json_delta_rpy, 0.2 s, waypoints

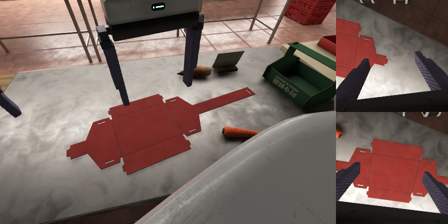R 356 -178 246, -1 0 -100, 19 98 0, 128. L 415 109 271, -6 -6 -100, -17 98 -5, 92. Base. Head -35 49. Camera 134 -45 464, 54 -38 -75, -58 -82 0

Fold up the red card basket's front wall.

{"right": {"position": {"x": 20.8, "y": -3.6, "z": -12.0}, "rotation": {"roll": -0.4, "pitch": 0.3, "yaw": -9.0}, "grip": 0.69}, "left": {"position": {"x": -0.5, "y": -31.7, "z": -19.1}, "rotation": {"roll": -2.4, "pitch": 3.3, "yaw": 8.4}, "grip": 0.55}, "base": {"forward": 0.0, "left": 0.1, "turn_left": 0.0}}
